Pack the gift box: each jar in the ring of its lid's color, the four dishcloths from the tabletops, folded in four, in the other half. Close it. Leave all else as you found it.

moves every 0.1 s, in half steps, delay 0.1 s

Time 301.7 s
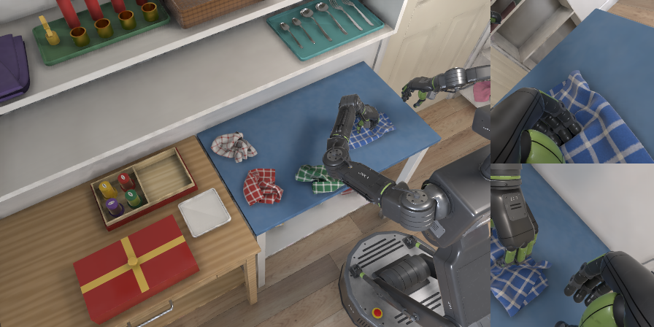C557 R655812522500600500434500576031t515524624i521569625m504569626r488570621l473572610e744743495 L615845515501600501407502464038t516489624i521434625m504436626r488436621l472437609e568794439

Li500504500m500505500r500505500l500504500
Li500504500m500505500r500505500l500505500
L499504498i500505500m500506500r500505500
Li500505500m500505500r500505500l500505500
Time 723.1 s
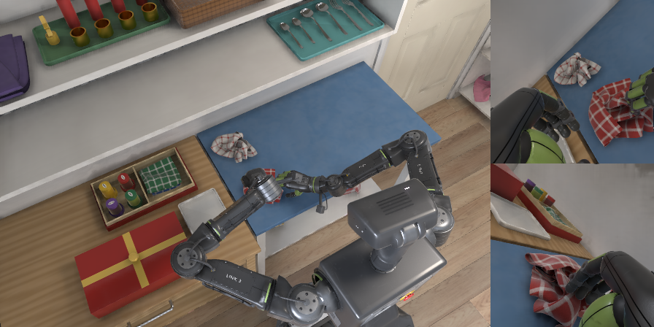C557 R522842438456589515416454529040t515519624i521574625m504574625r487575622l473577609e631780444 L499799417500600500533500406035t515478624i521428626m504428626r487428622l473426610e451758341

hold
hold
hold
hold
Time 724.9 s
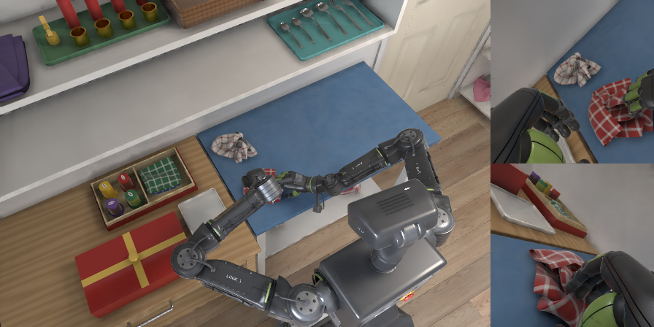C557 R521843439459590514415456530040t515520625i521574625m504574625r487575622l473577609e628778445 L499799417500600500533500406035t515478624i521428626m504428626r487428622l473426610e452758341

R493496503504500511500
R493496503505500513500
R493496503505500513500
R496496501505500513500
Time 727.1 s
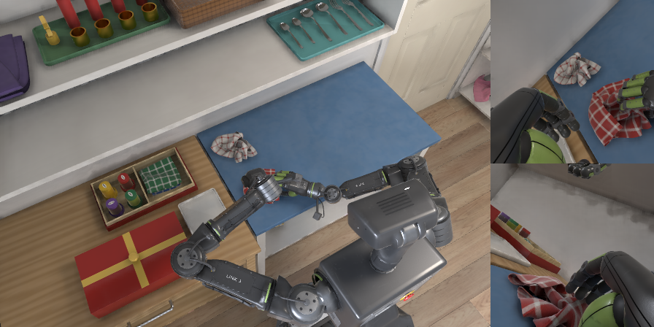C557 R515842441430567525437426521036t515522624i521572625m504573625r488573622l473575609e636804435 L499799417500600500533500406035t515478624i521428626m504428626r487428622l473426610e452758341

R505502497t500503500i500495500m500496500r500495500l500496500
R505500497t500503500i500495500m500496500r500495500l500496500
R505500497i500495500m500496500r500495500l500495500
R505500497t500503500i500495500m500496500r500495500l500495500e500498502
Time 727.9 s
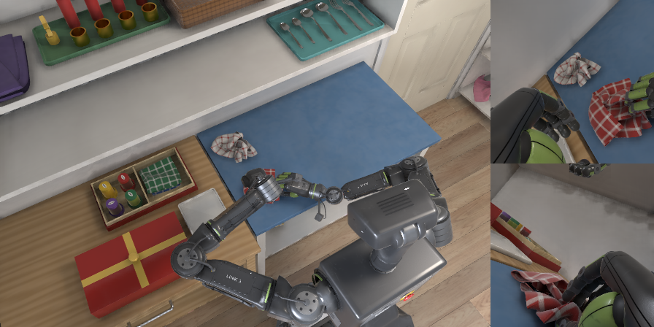C557 R517843440430567525437426521018t515529624i521561625m504563625r488560622l472563610e637804435 L499799417500600500533500406035t515478624i521428626m504428626r487428622l473426610e452758341

R505500497i500495500m500496500r500495500l500494500
R505502497t500504500i500494500m500495500r500494500l500494500
Rt500504500i500494500m500495500r500494500l500494500
R504502499t500504500i500494499m500495500r500494500l500494500
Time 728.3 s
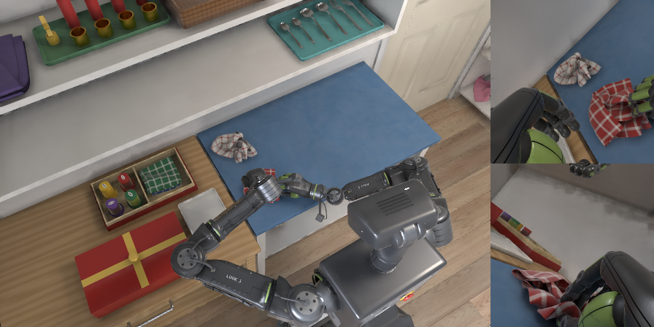C557 R517844440430567524437426521008t515533624i521555626m504558625r487554622l472556610e637805435 L499799417500600500533500406035t515478624i521428626m504428626r487428622l473426610e452758341

R505500497t500504500i500493499m500495500r500494500l501494500
R505500497t500505500m500495500
Rt500506500m500495500
Rt500507500m500494500
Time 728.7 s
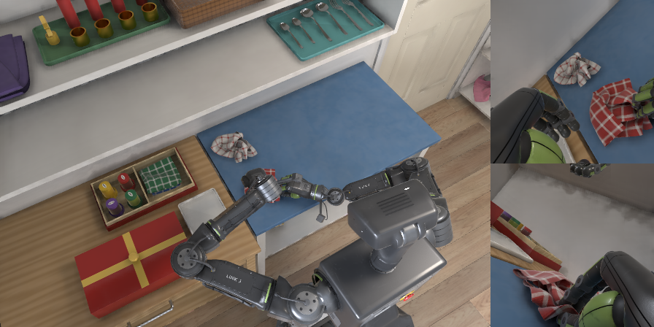C557 R518844440430567524437426521002t515535625i521551626m503553626r487547622l473550610e638805434 L499799417500600500533500406035t515478624i521428626m504428626r487428622l473426610e452758341

Rt500505499i500498499m501498499
Rt500510497i499494498m501496498
Rt501515495i499491497m501495497
Rt501518494i499490496
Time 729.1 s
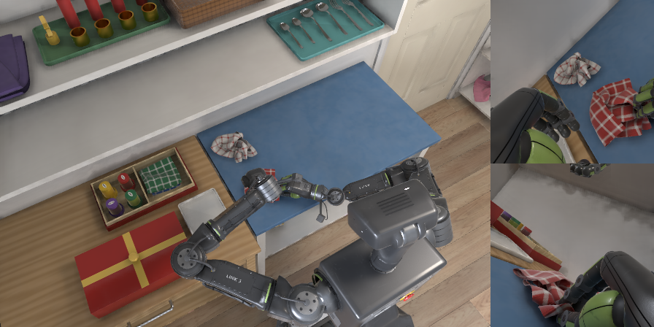C557 R518844440430567524437426521001t515536626i521551626m504552626r487547622l473549610e638805434 L499799417500600500533500406035t515478624i521428626m504428626r487428622l473426610e452758341

hold
hold
R498480501499502498500 L497498495503498497500
R497462503497504493500m500494497 L494498492506496491500
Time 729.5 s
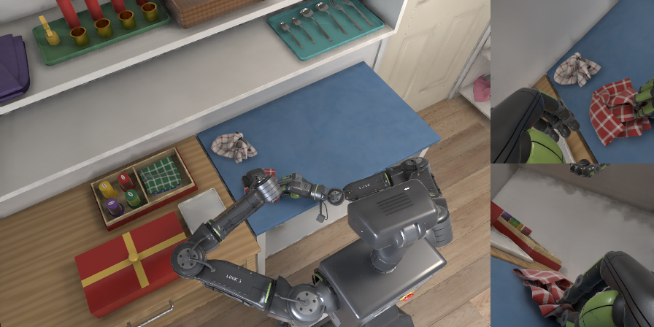C557 R518844440430567524437426522000t516536626i522550626m504552626r487547622l473549610e638805434 L499799417500600500533500406035t515478624i521428626m504428626r487428622l473426610e452758341

R495444503494506488500e486440532 L491498488509494488500
R493434503493506484500 L489498485511492486500
R495428503494506482500 L489498487512492484500
R497430503494506482500 L489500487512492484500
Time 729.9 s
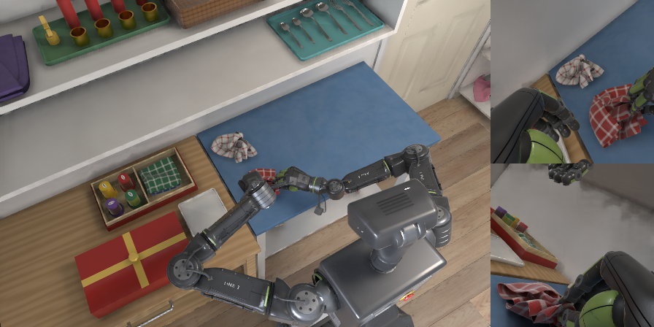C557 R517832441437574525431433527000t515537625i522551626m503549625r487547622l473549610e636794440 L497799415509599507538504408035t515478624i521428626m504428626r487428622l473426610e449760335

R497430503493506484500e478410524 L490500489514490483500
R499430504493508484500m501497499 L494498490515490481500
R501430506491508484500 L494498492515490479500
R503432507491508484500 L496500493515490479500
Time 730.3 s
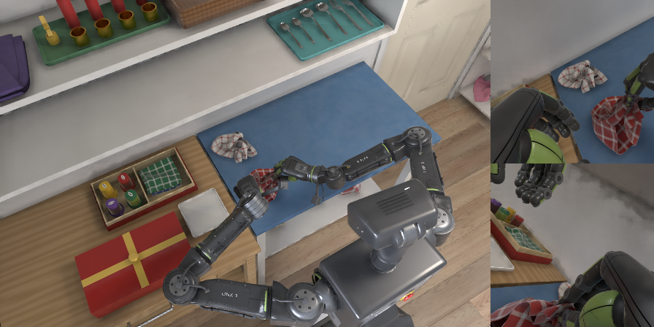C557 R517817443448582524426442534000t515537625i522551626m504549625r487547622l473549610e631776445 L496799413521596519545507411035t515478624i521428626m504428626r487428622l473426610e447764326

R503430507491508484500 L496500493517490479500
R503430507491508486500e485408494 L496498493517488479500
R503428507491508486500e484406488 L496500493515488479500
R503430507493510484500e485418486 L497500495515490479500
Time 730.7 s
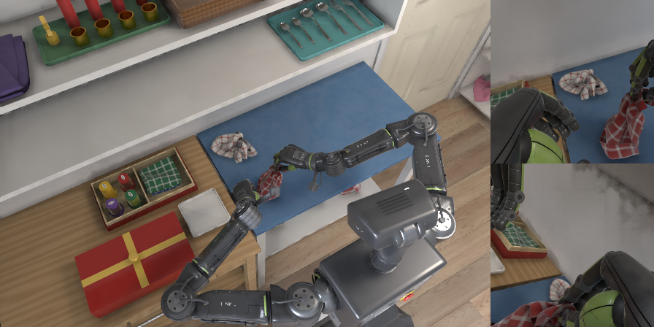C557 R517803444458588521422453542000t515537625i522551626m504549625r487547622l473549610e629757445 L495799413533589532554511416035t515478624i521428626m504428626r487428622l473426610e446768316

R502430509493510484500e486424482 L499500496517490479500
R502430509491508484500e487426478 L499500496517490479500
R504432507491508486500e491432475 L501500496515488479500
R507430506493508486500 L502500499516488477500
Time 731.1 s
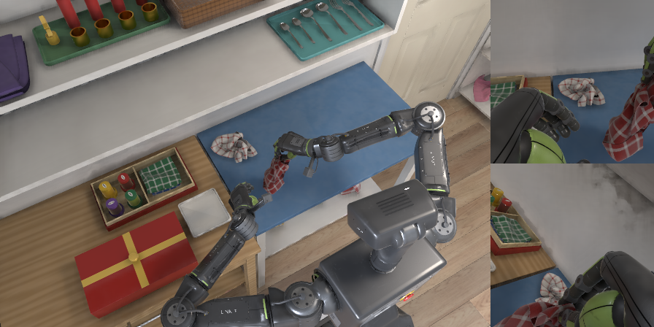C557 R518788446470594519421465550000t515537625i522551626m504549625r487547622l473549610e626740441 L494799413543578545561512422035t515478624i521428626m504428626r487428622l473426610e446772309

R509430506493508488500 L502502499518488477500
R509430506492508490500 L502502499520488478500
R509432506492506490500 L506502499520488476500
R509432506492506490500 L506502501518488475500
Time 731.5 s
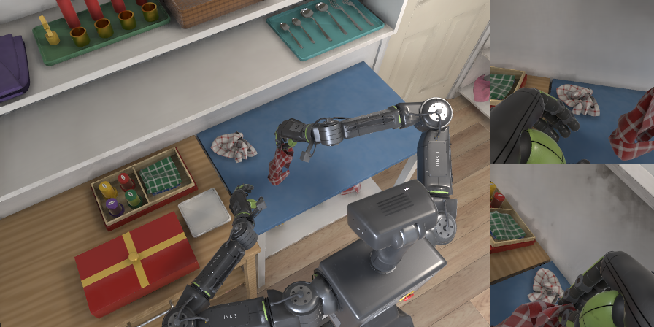C557 R519774448479597515421475556000t515537625i522551626m504549625r487547622l473549610e625729437 L495799413550563559570511429035t515478624i521428626m504428626r487428622l473426610e447775303

R511430507492506490500e492466482 L508502502518488475500
R511432507494506490500e488468481 L508502502518488475500
R511432507494508490500e486474482 L510500502518488475500e504524499
R511434507492508490500e481478483 L510502502518488475500e505526503
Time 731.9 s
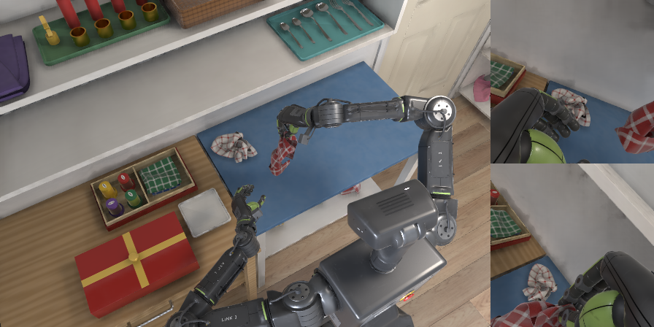C557 R521760449487599510422484561000t515537625i522550626m504549625r487547622l473549610e624723433 L496799414554544571578506437035t515478624i521428626m504428626r487428622l473426610e448780301

R509438506494506492500e481478485 L508500502517488479500
R507446506496504493500e483482486 L507500504514490483500
R507462504497504495500 L507500504511492486500
R508474502497504497500 L504500501507494489500
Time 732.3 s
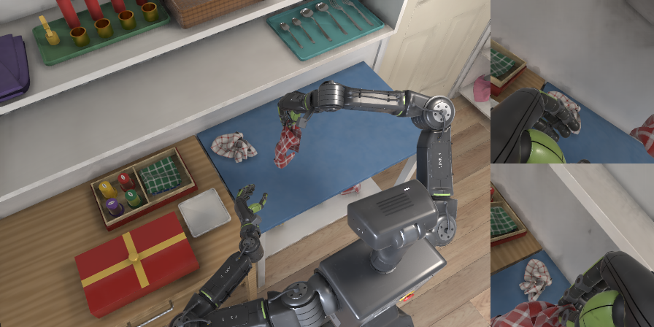C557 R523748451493600506424491565000t515537625i522550626m504549625r487547622l473549610e620718429 L497799415554528580583502444035t515478624i521428626m504428626r487428622l473426610e449786301

R506484501499502498500
hold
R502498499
hold
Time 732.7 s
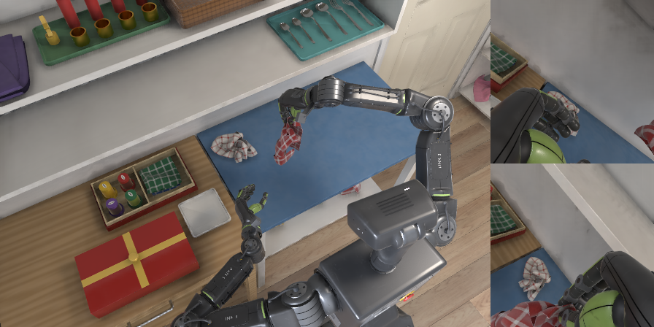C557 R523745451495600505425493566000t515537625i522550626m504549625r487547622l473549610e619717428 L497799415553524581584500445035t515478624i521428626m504428626r487428622l473426610e450788302

hold
hold
R504498501 L504498501
R506498501 L504500501
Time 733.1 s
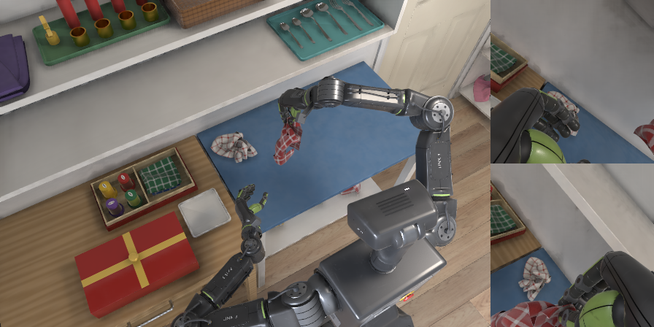C557 R523745451495600505425493566000t515537625i522550626m504549625r487547622l473549610e619717428 L497799415553524581584500445035t515478624i521428626m504428626r487428622l473426610e450788302

hold
hold
hold
hold
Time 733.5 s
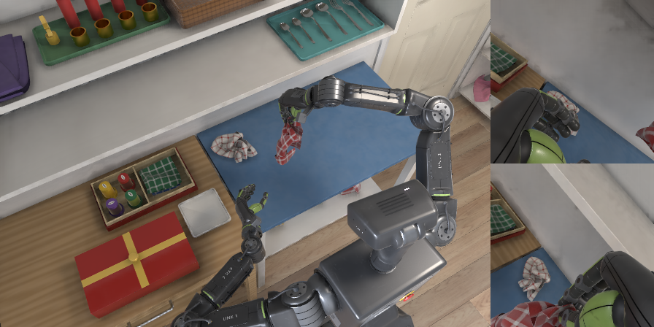C557 R523745451495600505425493566000t515537625i522550626m504549625r487547622l473549610e619717429 L497800416553524581584500445035t515478624i521428626m504428626r487428622l473426610e450788302

hold
hold
hold
hold
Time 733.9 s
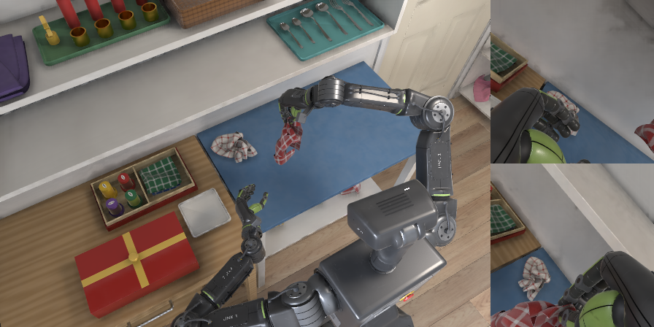C557 R523745451495600505425493566000t515537625i522550626m504549625r487547622l473549610e619717429 L497800416553524581584500445035t515478624i521428626m504428626r487428622l473426610e450788302

hold
hold
hold
hold
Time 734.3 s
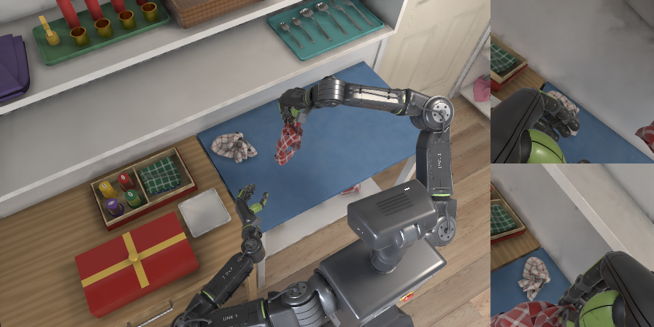C557 R523745451495600505425493566000t515537625i522550626m504549625r487547622l473549610e619717429 L497800416553524581584500445035t515478624i521428626m504428626r487428622l473426610e450788302

hold
hold
hold
R502498500500510500500 L508494502502498500500e505516505
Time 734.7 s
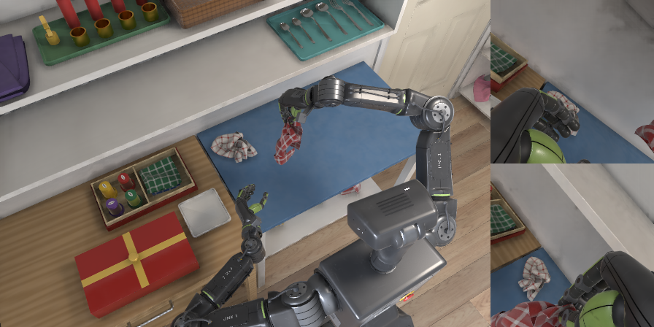C557 R523745451495600505425493566000t515537625i522550626m504549625r487547622l473549610e619717429 L497800416553524581584500445035t515478624i521428626m504428626r487428622l473426610e450788302

R501498502500520500500 L512492503502496500500e506526510
R500498502500526500500 L516492504502494499500e506526518
R500498502500528500500 L516492504502494499500e506526518
R500496502501530502500 L516490504502494499500
